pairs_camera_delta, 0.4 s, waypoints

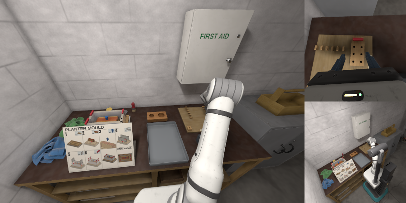R 508 103 843, 54 62 57, 18 58 -80, 64. Base. Head -5 36. Camera 704, 0 -81 -59

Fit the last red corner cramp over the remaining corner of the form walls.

position x=+64 y=+5 z=+2 rotation rx=-0.1 ry=+5.7 rz=+4.2
